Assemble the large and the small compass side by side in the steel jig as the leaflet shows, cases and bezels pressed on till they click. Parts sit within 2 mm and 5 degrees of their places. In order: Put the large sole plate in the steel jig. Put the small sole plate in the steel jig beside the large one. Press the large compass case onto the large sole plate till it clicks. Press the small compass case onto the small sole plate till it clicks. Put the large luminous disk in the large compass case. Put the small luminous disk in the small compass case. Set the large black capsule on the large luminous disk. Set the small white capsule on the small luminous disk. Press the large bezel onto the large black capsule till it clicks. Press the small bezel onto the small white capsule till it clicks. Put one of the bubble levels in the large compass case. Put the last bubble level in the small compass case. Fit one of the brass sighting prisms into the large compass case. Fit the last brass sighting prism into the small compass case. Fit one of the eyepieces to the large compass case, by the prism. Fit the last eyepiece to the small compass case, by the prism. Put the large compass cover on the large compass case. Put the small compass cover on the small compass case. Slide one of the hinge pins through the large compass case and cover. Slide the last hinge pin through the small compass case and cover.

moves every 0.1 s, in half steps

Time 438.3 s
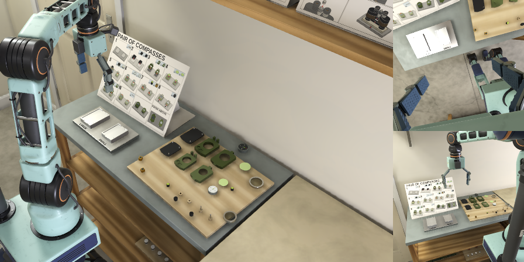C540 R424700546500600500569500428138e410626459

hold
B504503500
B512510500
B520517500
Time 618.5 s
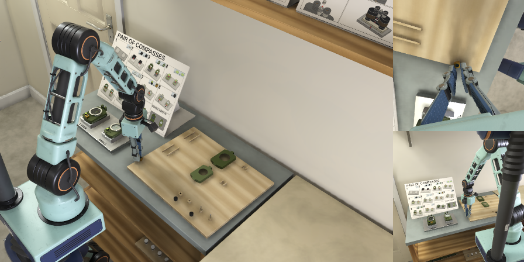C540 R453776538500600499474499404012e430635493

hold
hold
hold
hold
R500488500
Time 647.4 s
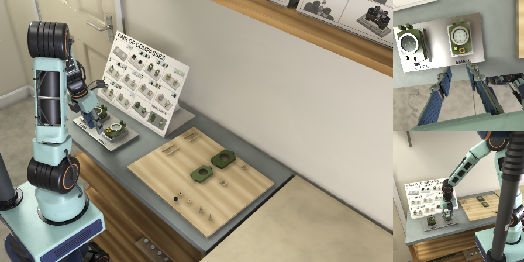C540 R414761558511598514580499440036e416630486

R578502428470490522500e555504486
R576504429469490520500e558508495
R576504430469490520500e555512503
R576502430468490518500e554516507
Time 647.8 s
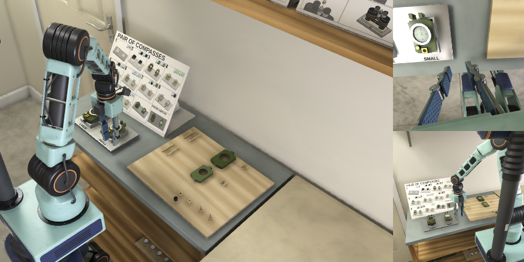C540 R431761543495600493585500447036e428631484

R578502430468490518500
R578502430470490518500
R578502430470488516500
R576500430467488515500
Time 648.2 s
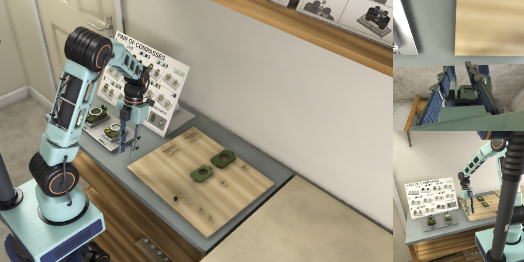C540 R448761528484594470589501454036e440636487

R576500430467490515500
R578502430468490512500
R578502430468490512500
R576500430466488513500
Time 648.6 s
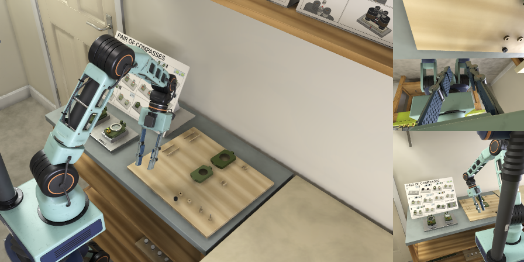C540 R466761513477582447592501461036e453644491

R576500430466488513500
R576500430467488510500
R577500432467488510500
R569506440471490507500
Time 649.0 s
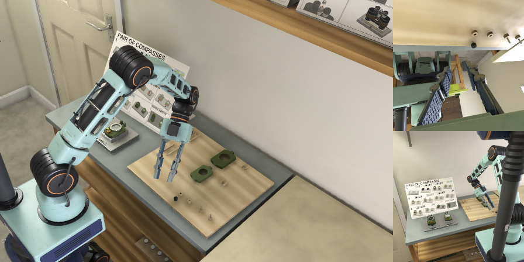C540 R483761498475564427595501469036e464655496

R556514451474492505500e540550515
R534522470484494504500
R517530487492496501500
R505524496
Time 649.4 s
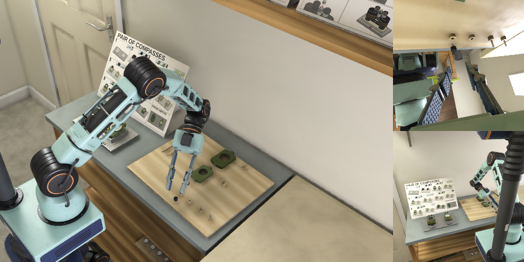C540 R491765491476553419596501472036e471664499

R502514499
R500506500
hold
hold
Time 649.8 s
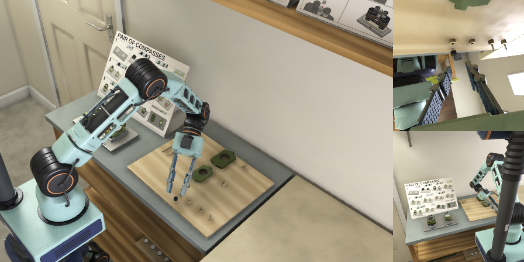C540 R491767491476553418596500472036e472666500

hold
hold
R499510503500500500486
R499520503
R499526503
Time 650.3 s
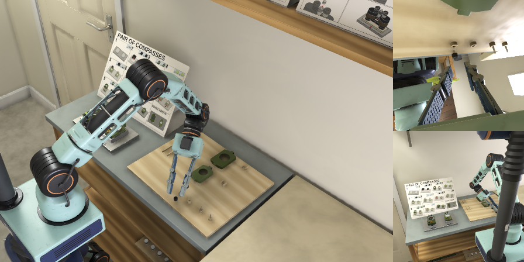C540 R491769491476553418596500472026e472667500

R501526502
R500520500
R500512500
hold
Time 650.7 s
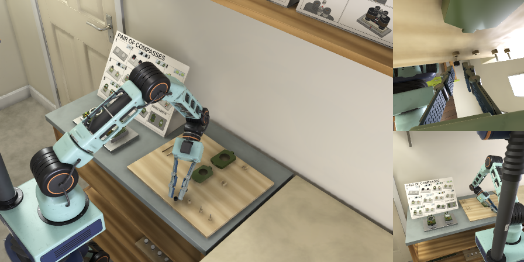C540 R491774491476553418596500472022e473670502

R500502500
R500500500501500502485
hold
R500500500500500500500
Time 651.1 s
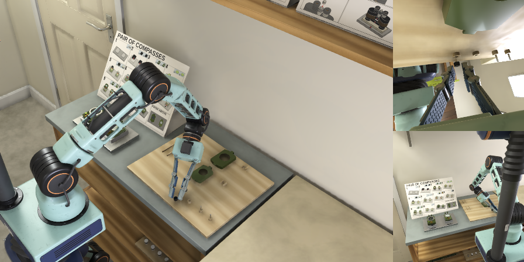C540 R491774491476553418596501472015e474670502

hold
hold
hold
hold
hold
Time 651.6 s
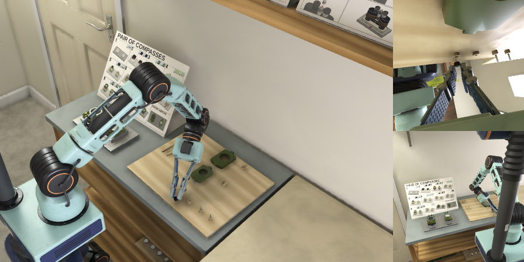C540 R491774491476553418596501472013e474670502

R500488500
R498472501
R498448501
R494432502502500499500
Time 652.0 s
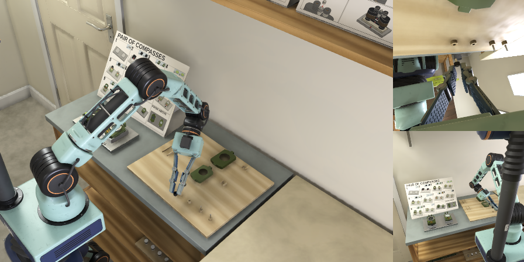C540 R491766491477553419596500473013e471666500

R479440519511504496500
R458458535521508494500
R445478547529510491500
R442494550532512488500
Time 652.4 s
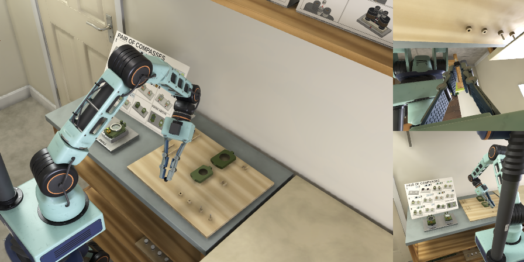C540 R481758499476568431595500468013e462652494

R441500552532512488500
R441502552534512489500e456452463
R441502552534512487500e451452461
R441500552533512485500
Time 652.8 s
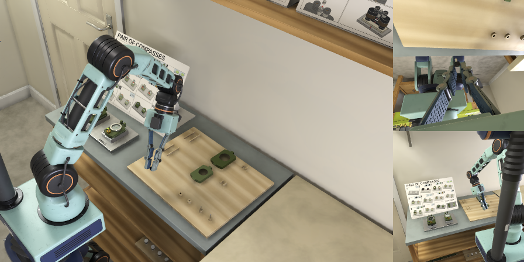C540 R468758510479585452591500460013e452641487

R440500555533512485500
R440500555533510485500
R443500552533510485500
R441498552532512484500
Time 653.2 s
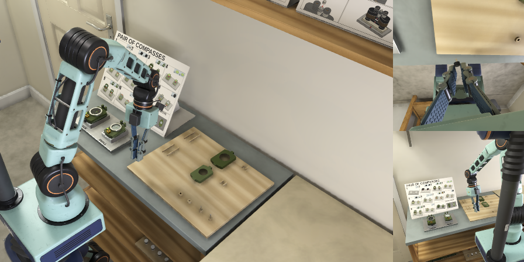C540 R454758522487596476588500452013e437633480

R441498552530512482500
R441500552530510482500
R443500554532510482500
R443498552532512482500
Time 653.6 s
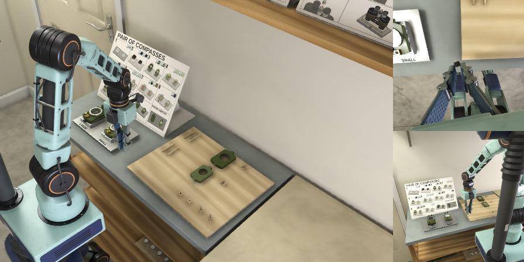C540 R441758534500600500583500445013e423628474

R441498552529512480500
R443498554528510479500
R444498551526510479500
R446498548525510480500
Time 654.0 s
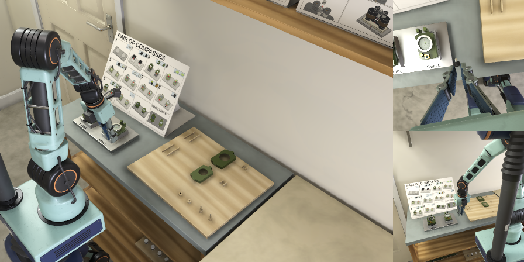C540 R428757545517597519578499438013e413626470

R447498548525510482500
R449498545525510482500
R452504542521510483500e488506541
R457516540520510484500e489512562
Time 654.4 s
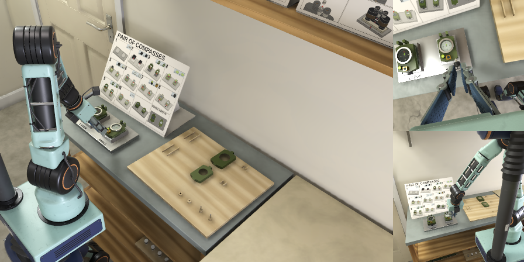C540 R417758554531589533574499432013e411627476

R466526534516506485500
R482534520510502492500
R496538506
R500538500503500501500
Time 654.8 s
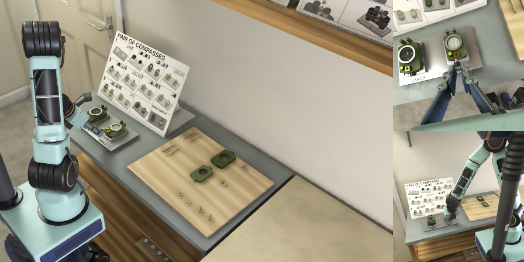C540 R414766557537585538572499431013e410631490

R500534500
R500532500
R500526500
R501516497
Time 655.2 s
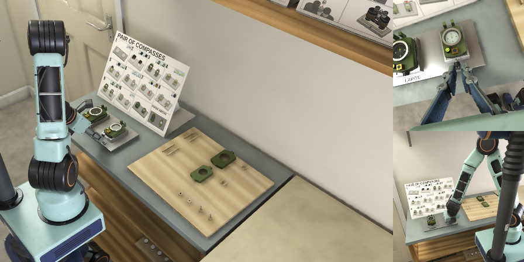C540 R413772557537585538572500431013e410634497

R501508497
hold
hold
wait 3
R504500505500502500500
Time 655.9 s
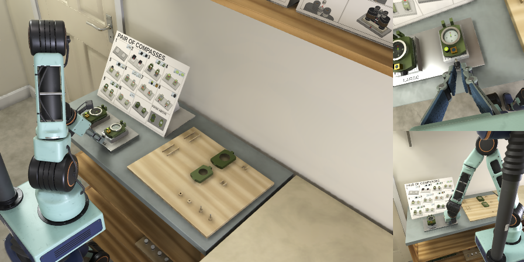C540 R414773557537585538572500431013e410634498

R509500507
R509500507
R507500506
R507500506
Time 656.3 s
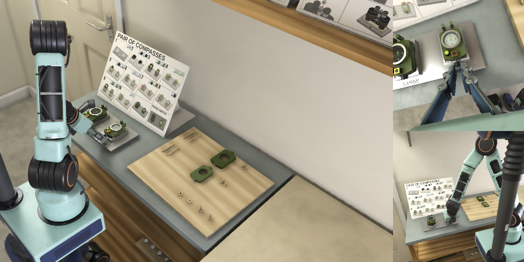C540 R415773559537585537572500430013e411635499

R507500508
R507500508
R507500508
hold
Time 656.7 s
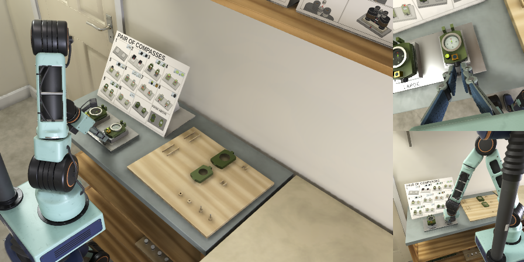C540 R416773560537585537572500430013e412635499

hold
hold
R503500501
R500500500
hold
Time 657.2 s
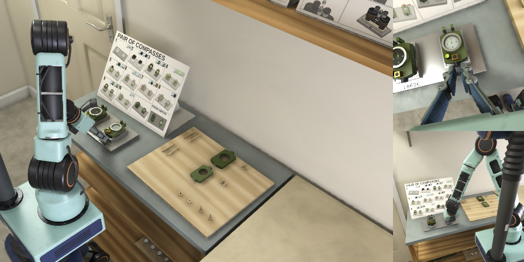C540 R416773560537585538572500430013e412635499

R500500500500500500510
R500500500500500500507
hold
hold
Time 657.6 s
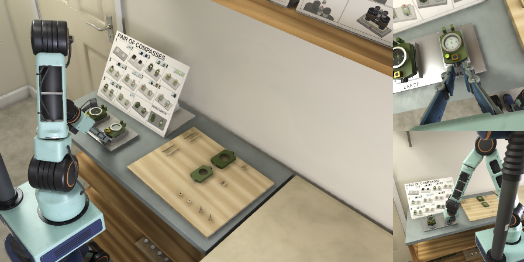C540 R416773560537585538572500430020e412635499

hold
hold
R497488497
R496472495500500500540
R498448488498500501540
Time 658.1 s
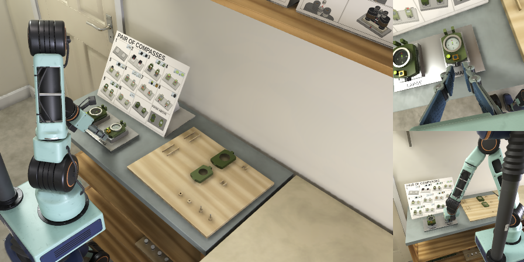C540 R416769559537585537572500430027e411633496

R508434482496500501540
R548452480495500504540
R587480482491500510537
R609498482489502511500
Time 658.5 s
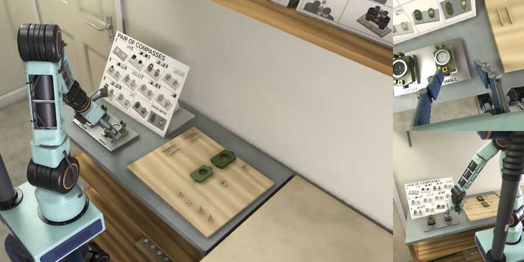C540 R429760555532589533572500430081e412628480

R609500482489502511500
R608500480489500511500
R610500480490500508500
R610500480490500508500
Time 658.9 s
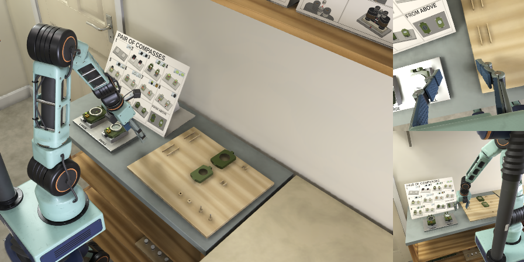C540 R453760552525593526571500430082e420628478

R608500480488500509500
R606500481488500509500
R608500480490500508500e573520496
R608500480491500510500
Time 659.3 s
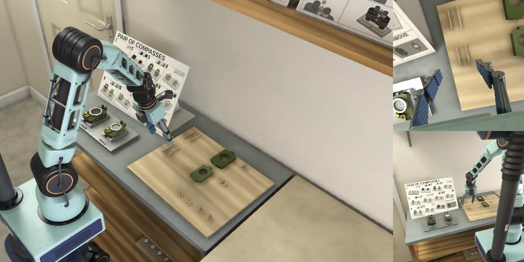C540 R477760548518597518571500430082e434631478

R608502480491502510500
R608502480490502508500
R608500480490500508500
R608500480489500511500
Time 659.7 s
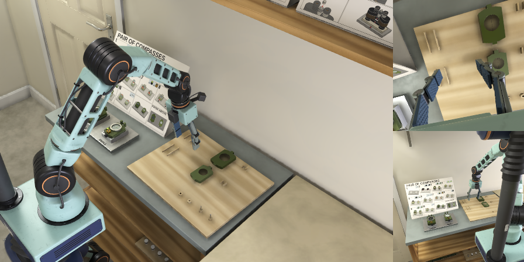C540 R501760544510599510571500429082e451638478

R606500481491502510500
R609500482490502508500
R606502481490502508500
R594514484492502507500
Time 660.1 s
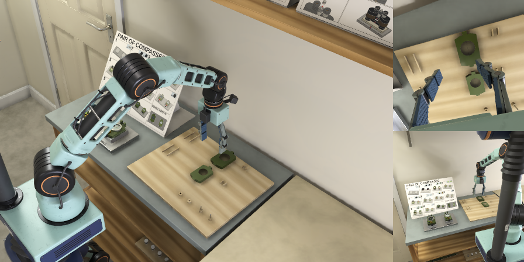C540 R525761541502600503570501428082e467650480

R577524488493500505500
R547532493496500501500
R517536500
R503526501499500498500
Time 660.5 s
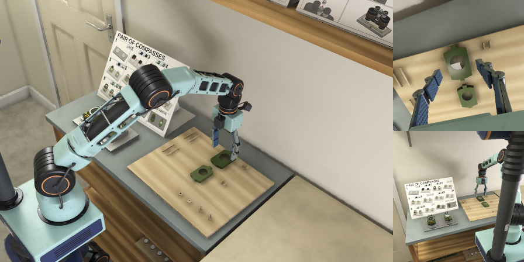C540 R533768540499600500570501428082e476661483

R500516500
hold
hold
hold
hold
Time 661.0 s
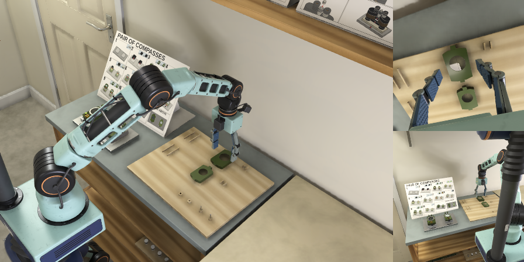C540 R533769540500600500570500428082e476661484

hold
R498510501500500500489
R498522501
R500530500
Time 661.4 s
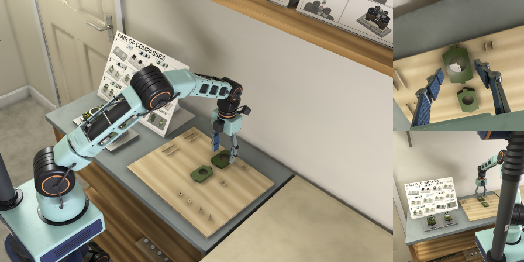C540 R533773540500600500570500428071e477662484

R500528500
R500520500
R500512500
R500506500
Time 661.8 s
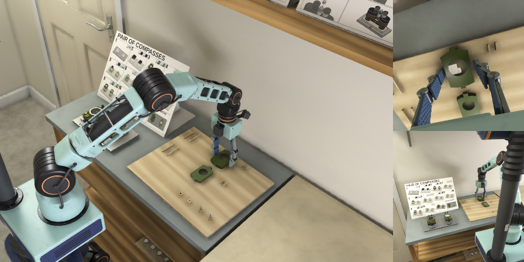C540 R533777540500600500570500428071e478664485

Re506504493
hold
hold
hold
R500500500501500502481
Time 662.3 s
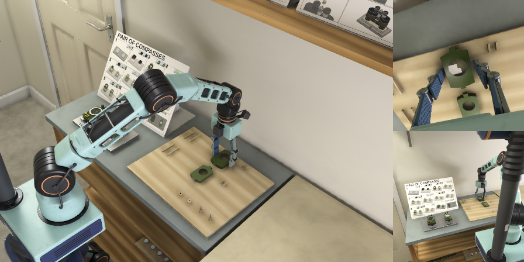C540 R533777540500600500570500428071e479665484

hold
R500500500
hold
hold
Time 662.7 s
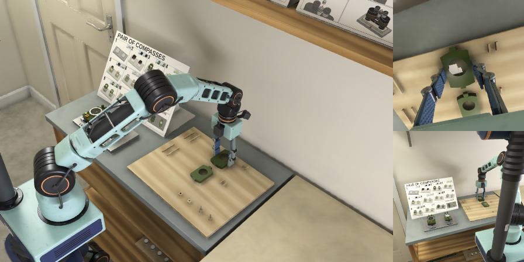C540 R533777540499600500570501428059e479665484

hold
hold
R500500500500500500490
hold
hold
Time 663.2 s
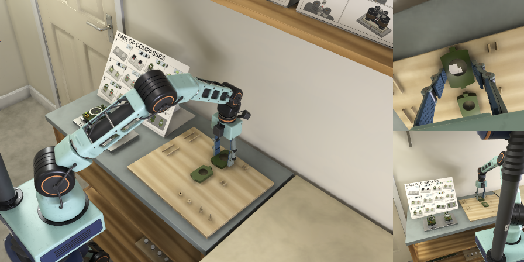C540 R533777540499600500570501428059e479665484

hold
hold
R500488500
R500472500
R496448500
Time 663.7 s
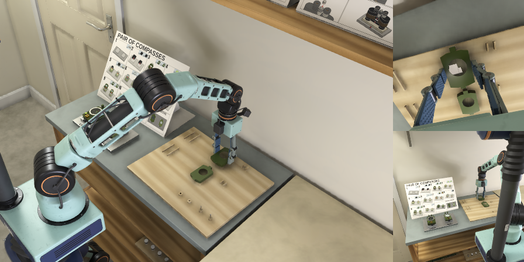C540 R533772540499600500570501428059e478664483

R487432501
R454440502
R419460505
R400474508
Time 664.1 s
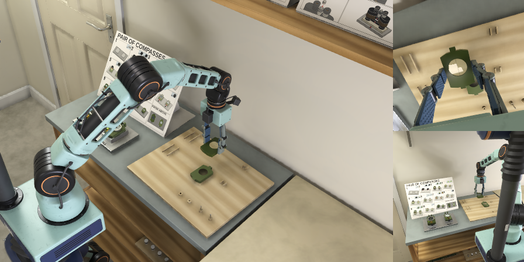C540 R520761540500600500570500428059e470653481

R396482507
R397486509498498501500
R394486512
R396488518
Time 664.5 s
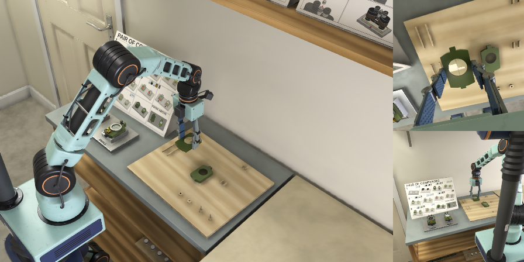C540 R497758542501600500570499429059e456642480

R397492526
R403494537
R404498545
R408500552501498502500e481498522
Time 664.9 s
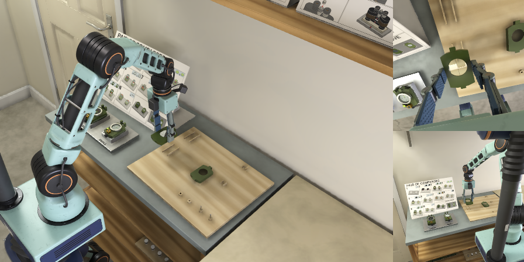C540 R475757550500600499570499429059e446637483

R412500557e486502525
R413502559
R411502559
R411502559500498500500
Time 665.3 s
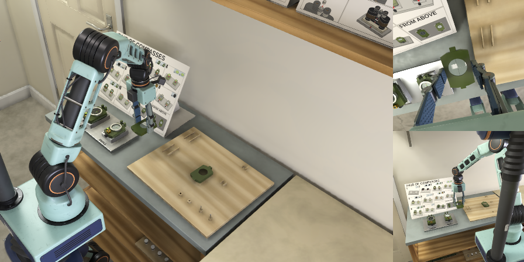C540 R455757563500600499571500430059e442638490

R411502559
R413502559
R411502559
R411502559
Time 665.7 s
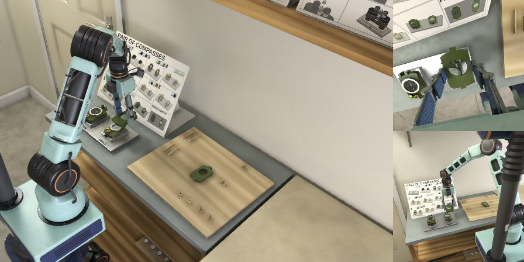C540 R435757576500600499571499430059e438641500

R411502559501498502500
R413502559
R414502556e480526548
R421502551
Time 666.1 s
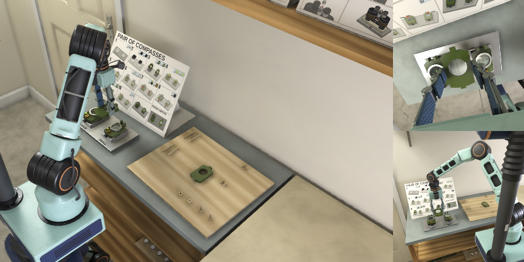C540 R416758588500600498572499431059e432646511

R436504541
R456512530
R475518518
R488514509
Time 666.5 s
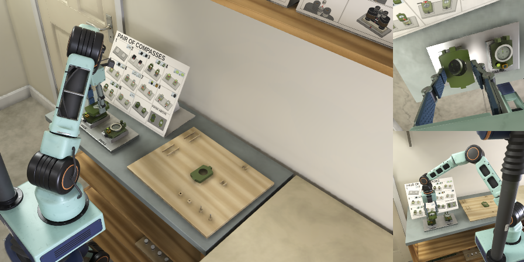C540 R407761593500600499572499431059e428650518

R497508503
R500504500
hold
hold
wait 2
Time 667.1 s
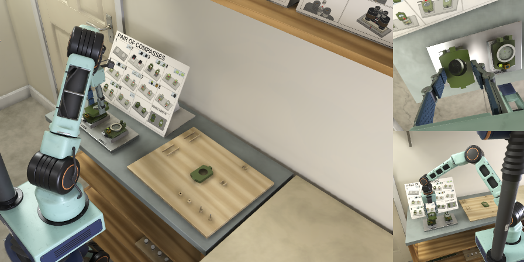C540 R407762593500600499572500431059e428651518

R493504503
R487508505
R485510506
R485510506502500499500
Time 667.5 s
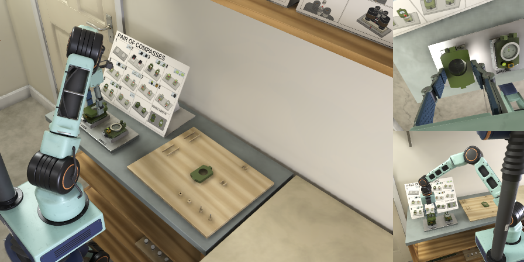C540 R405763594500600499572500431059e427652520

R491510504
R497508499
R501506497
hold
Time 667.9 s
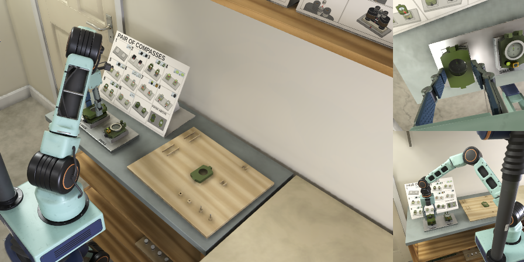C540 R404765594500600500572500431059e427652520

hold
R499502503
hold
hold
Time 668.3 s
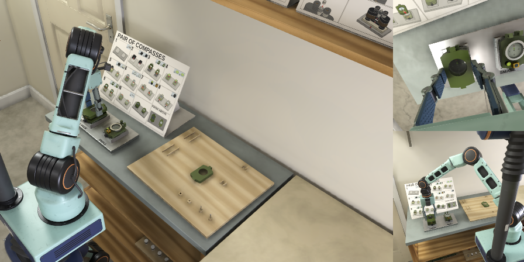C540 R403765595500600500572500431059e426653521

R500504500
R500506500
R500508500
R500508500
